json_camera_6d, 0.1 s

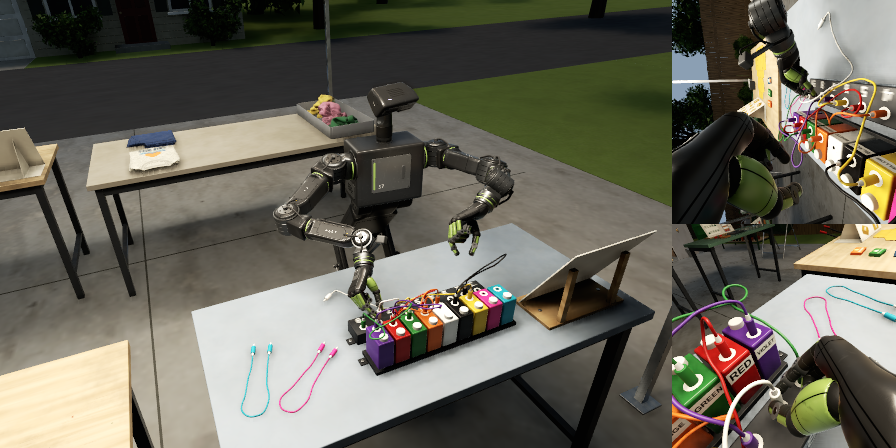R 118 252 1301, 51 85 -11, -72 36 -59, 2, tips 15 34 124, 16 57 126, 7 45 64, -11 43 57, -22 41 52. L 359 76 1265, -3 96 -27, 100 1 -9, 13, tips 15 -27 124, 16 -66 126, 7 -44 74, -10 -40 66, -21 -39 59. Base. Camera 935, -4 -87 -49
{"right": {"position": [0.118, 0.252, 1.301], "rotation": [0.462, -0.381, -0.801, -0.722, 0.363, -0.589], "gripper": 0.002, "thumb": [0.015, 0.034, 0.124], "index": [0.016, 0.057, 0.126], "middle": [0.007, 0.045, 0.064], "ring": [-0.011, 0.043, 0.057], "little": [-0.022, 0.041, 0.052]}, "left": {"position": [0.359, 0.076, 1.265], "rotation": [0.082, 0.277, 0.957, 0.996, 0.010, -0.088], "gripper": 0.013, "thumb": [0.015, -0.027, 0.124], "index": [0.016, -0.066, 0.126], "middle": [0.007, -0.044, 0.074], "ring": [-0.010, -0.040, 0.066], "little": [-0.021, -0.039, 0.059]}, "base": [0.000, 0.000, 0.000]}

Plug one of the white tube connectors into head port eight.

{"right": {"position": [0.118, 0.255, 1.302], "rotation": [0.467, -0.374, -0.801, -0.723, 0.361, -0.590], "gripper": 0.000, "thumb": [0.016, 0.041, 0.122], "index": [0.017, 0.051, 0.124], "middle": [0.007, 0.045, 0.064], "ring": [-0.010, 0.043, 0.056], "little": [-0.022, 0.041, 0.052]}, "left": {"position": [0.359, 0.076, 1.265], "rotation": [0.082, 0.276, 0.958, 0.996, 0.010, -0.088], "gripper": 0.013, "thumb": [0.015, -0.028, 0.124], "index": [0.015, -0.067, 0.125], "middle": [0.007, -0.044, 0.074], "ring": [-0.010, -0.040, 0.066], "little": [-0.021, -0.039, 0.060]}, "base": [0.000, 0.000, 0.000]}
